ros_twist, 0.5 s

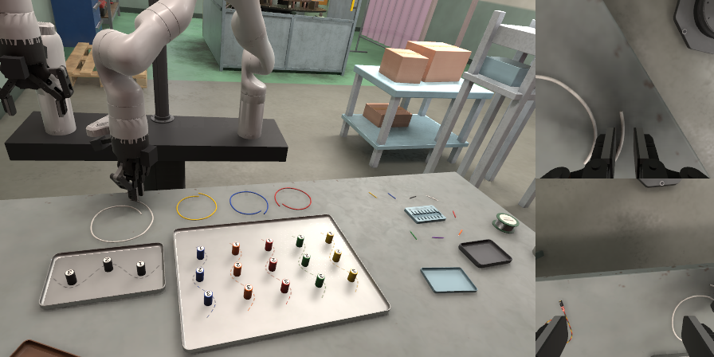R 501 -210 204, 0 0 -100, 0 100 0, 85. L 555 -23 38, 0 0 -100, -89 46 0, 14. Camera 1249 96 529, -81 23 -54, 19 97 12

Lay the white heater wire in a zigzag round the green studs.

right_twist: {linear: {x: 0.000, y: 0.000, z: 0.000}, angular: {x: 0.00, y: 0.00, z: 0.00}}
right_gripper: {position: 0.085}
left_twist: {linear: {x: -0.001, y: -0.001, z: -0.030}, angular: {x: 0.00, y: 0.00, z: 0.00}}
left_gripper: {position: 0.014}
